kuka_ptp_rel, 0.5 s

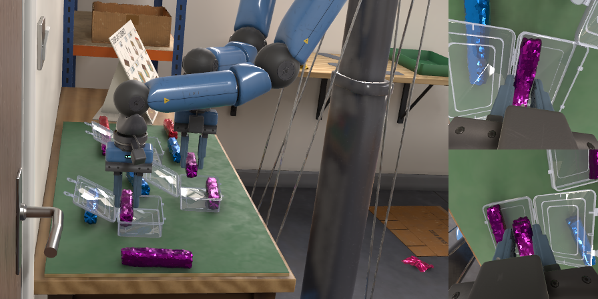R joints -46 13 83 2 -91 -25, 391 124 111, 4 10 -99, 95 -31 0, 28. L joints -2 22 61 1 -84 -103, 560 196 60, -1 -1 -100, -97 26 0, 28. Torso joints 815. Base. Camera 937 1492 639, -39 -86 -32, -92 38 10

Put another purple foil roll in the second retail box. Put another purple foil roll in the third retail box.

R: PTP_REL {A1 0.04, A2 -0.04, A3 0.06, A4 0.02, A5 -0.01, A6 -0.04}
R: GRIP(25.4)
L: PTP_REL {A1 -0.21, A2 0.08, A3 -0.40, A4 -0.30, A5 0.46, A6 0.21}
L: GRIP(43.0)
